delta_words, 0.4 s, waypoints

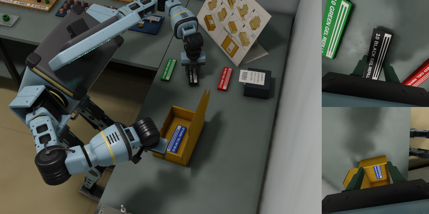R -77 1243 732, 7 98 20, -93 -1 38, 62. L 93 1398 1267, 0 100 1, 100 0 2, 43. Base. Camera 2229, -4 80 60, 100 4 0

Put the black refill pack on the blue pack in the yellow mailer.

R away 1 L left 11 up 58 near 48 tipaway 0 close 3 B500500500
